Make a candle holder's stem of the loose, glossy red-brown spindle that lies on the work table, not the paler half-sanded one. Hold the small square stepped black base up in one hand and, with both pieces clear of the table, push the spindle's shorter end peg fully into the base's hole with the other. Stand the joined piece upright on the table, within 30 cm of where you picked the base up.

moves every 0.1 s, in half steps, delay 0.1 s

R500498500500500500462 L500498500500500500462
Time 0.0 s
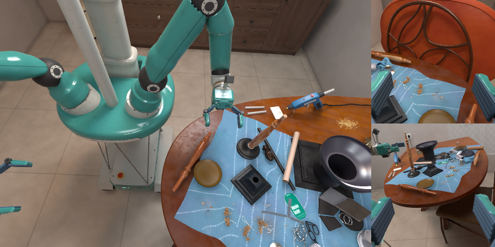C558 R401629282600507506505516401096e340578333 L534633333499507400400500501096e512560386

R503498500 L499502502503502500500
R508496499504500501500 L497510505506504499500
R518496495510502500500 L494522508510508497500
R527496492513502499500 L492536511515512496500
R539494490517502500500 L490546515521516495500
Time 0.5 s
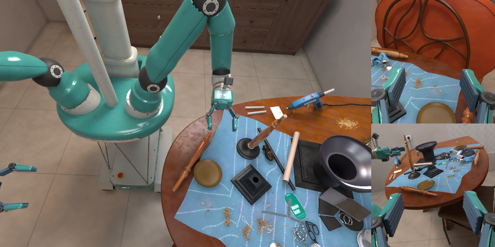C558 R405629281600507506504523403061e341579332 L533638335493514401400502507058e514561386

R542492488521502498500 L487556518525520493500
R546492491523504499500 L486560520527522492500
R547494489523504499500 L486560520530522492500
R546494491523502499500 L485560521530522492500
R545494492523502499500 L485560521527522492500
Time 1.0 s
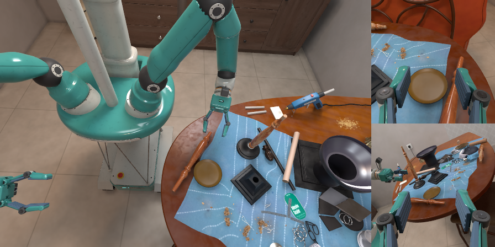C558 R417628277600504505503543410058e348579328 L529655340476540411404505528058e518564386

R545494492522504501500 L485562521527522492500
R545494495522504501500 L488562521527522492500
R541494497520502499500 L489554519527520492500
R534496497518502498500 L490548518523518494500
R527496497514502500500 L491536513518514495500
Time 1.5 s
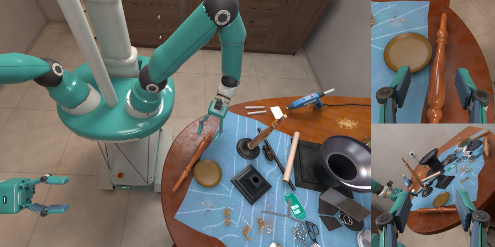C558 R429627276600503504501560420058e354579326 L526671345464561430412501547058e523568385

R518496498510502500500 L493524510512510496500
R509496501 L495510507507506497500
R502498501 L498502503
R500498500500500500500 L500498500
hold
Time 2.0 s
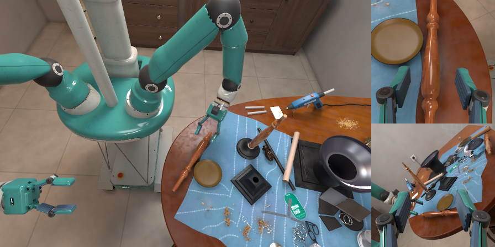C558 R432627276600503503500564423058e355579326 L525675347461566435414500551058e524568384

hold
hold
R499496502
L499496502
R500496503
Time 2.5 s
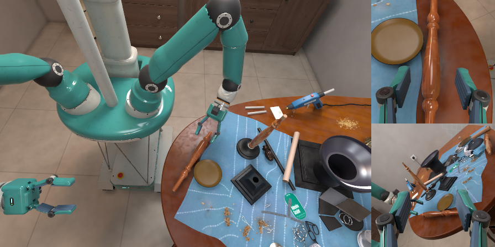C558 R432627276600503503500564423058e355578326 L525675347461566435414500551058e524568384

hold
hold
hold
L500502500
L500510497
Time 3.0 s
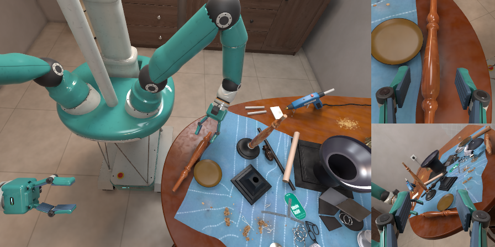C558 R432626276600503503500564423058e355578326 L525675347461566435414500551058e524568384

L500522497
L498530496
L497538493
L497542493
L499540494
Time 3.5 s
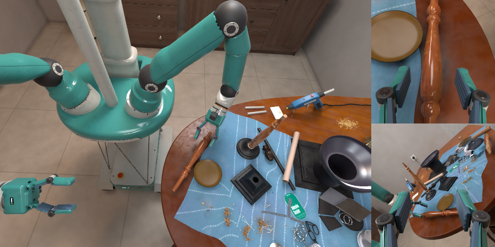C558 R432627276600503503500564423058e355578326 L524684345461565435414500551058e532576383

L499534494
L498524496
L498514499
L500506500
hold
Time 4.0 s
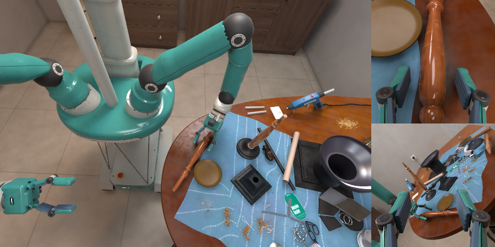C558 R432626276600503503500564423058e355578326 L524691344461566435414500551058e537581383

hold
L500496500502500501460
L500496500502500501460
L500498500500500500460
L499498502500500500460
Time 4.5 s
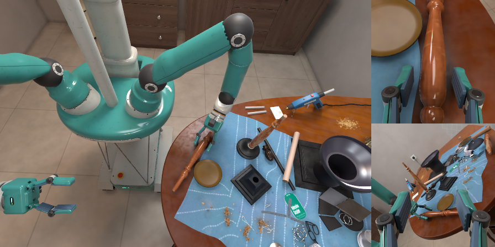C558 R432627276600503503500564423058e355578326 L524691344461566436414500551038e537581382

L499498502500500500462
hold
hold
hold
hold
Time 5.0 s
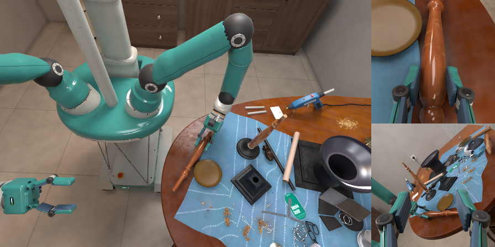C558 R432627276600503503500564423058e355578326 L524691344461566436414500551033e537581383

R506498502504500501500 L500486500
R515498503509500501500 L500470500
R528498505516500502500 L496450492
R539500508522502501500 L489434480499500504500
R547502509526504501500 L483424466501500508500
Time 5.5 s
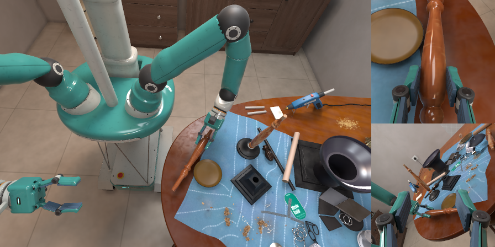C558 R438627277600503503500572431058e358578326 L523681342461566436414499551033e529573382

R555502509530502502500 L475418453503500510500
R557500509533502501500 L468418441504502512500
R557500509532504503500 L466420434502502514500
R558502511532504503500 L467422433502500514500
R558500511532502500500 L465422431502500514500
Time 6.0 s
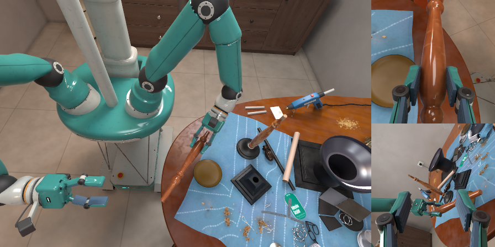C558 R453628279600505502496590456058e367577325 L515660325453564439415487552033e511560380

R556500510532502500500 L465422431504500515500
R556502510532504503500 L466422430504500515500
R558502511532504503500 L466422430501500516500
R556500510530502502500 L467422433501500516500
R550500508528502502500 L471430440502500514500
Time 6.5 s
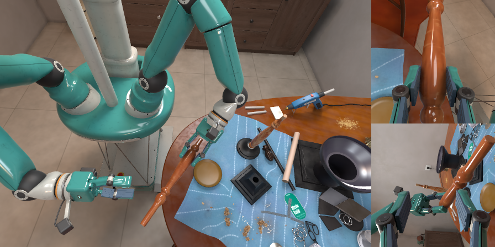C558 R469629282600506501494599485058e377578324 L505639306445561443418474551033e503556382

R541500507523502502500 L475442448502500511500
R530498506517502500500 L483458461500500507500
R519498504512502501500 L490472476499500504500
R509498501 L495484489
hold
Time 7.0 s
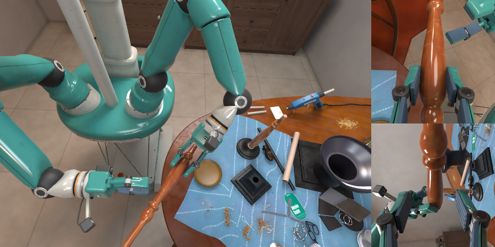C558 R477629283600507501493600500058e383578324 L500629297441558444420468551033e503556381

L500496500499500502500
hold
hold
R506498502
R510498502
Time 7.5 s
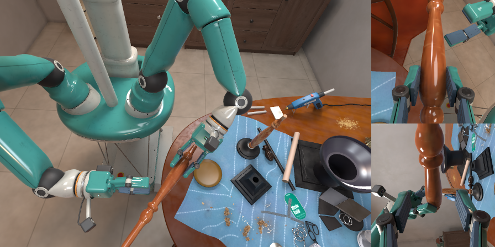C558 R477629283600507501493600500058e383578324 L500629297441558444420468551033e503556381

R520498502
R528500502
R533502501
R539500500
R536500501
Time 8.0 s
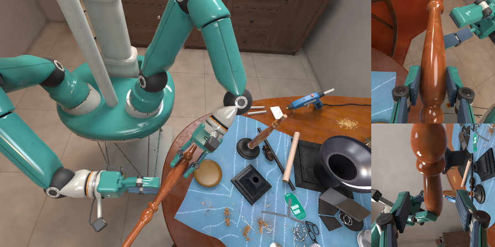C558 R485630283600507501493600500058e389580324 L500629297441558444420468551033e503556381

R530500502
R520500502
R513500502
hold
R502496501
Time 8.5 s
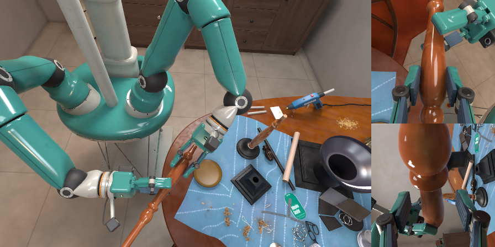C558 R491630283600507501493600500058e392582323 L500629297441558444420468551033e503556381

R500496500500500497460
R500496500500500497460
R500498500500500500460
R499498502500500500460
R499498502500500500460
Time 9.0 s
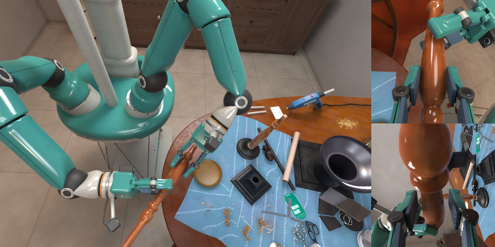C558 R491630283600506501494600500029e393582323 L500629297441558444420468551033e503556381

hold
hold
hold
L500498503500500500519
hold
